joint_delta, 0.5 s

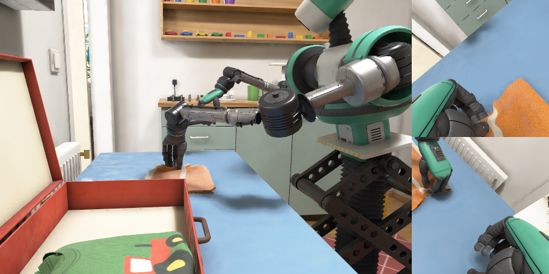R joints -21 70 41 132 69 -69 19, 441 -341 150, 0 1 -100, 98 18 0, 28, tips 15 25 124, 21 68 125, 4 69 125, -13 69 122, -27 71 109. L joints 79 3 -71 55 86 -61 -46, 574 -127 20, 0 0 -100, -4 100 0, 0, tips 14 -41 123, 19 -56 125, 4 -55 125, -13 -50 121, -28 -52 109. Torso joints 160. Base. Camera 630 948 304, -13 -98 -17, -99 13 1

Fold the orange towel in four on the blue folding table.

R500500500500500500500499t500499500i500499500m500500500r500499500l500500500 L513526513540502477521500t507464479i500520491m501512494r500501500l501500500 B500500500
